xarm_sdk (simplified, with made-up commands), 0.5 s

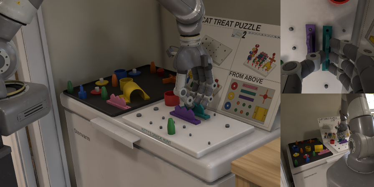R 418 -416 67, 0 0 -100, 93 -37 0, 3, tips 0 -14 176, 30 11 179, 0 12 178, -30 12 178. Base. Camera -755 -1031 591, 77 53 -35, 54 -84 -9
arm.set_servo_cartesian([417.5, -416.3, 66.8, -179.9, 0.2, 68.5])
arm.set_gripper_position(14)
arm.move_thumb(0.0, -13.8, 176.3)
arm.move_index(30.3, 11.5, 178.7)
arm.move_middle(0.0, 12.0, 178.3)
arm.move_ring(-30.3, 12.0, 178.4)
base.move(0.0, 0.0, 0.0)

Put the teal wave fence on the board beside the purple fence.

arm.set_servo_cartesian([416.3, -415.2, 60.7, -179.9, 0.2, 68.5])
arm.set_gripper_position(0)
arm.move_thumb(0.0, -8.7, 174.8)
arm.move_index(30.3, 8.3, 177.7)
arm.move_middle(0.0, 10.8, 177.4)
arm.move_ring(-30.3, 9.3, 177.6)
base.move(0.1, 0.0, 0.0)
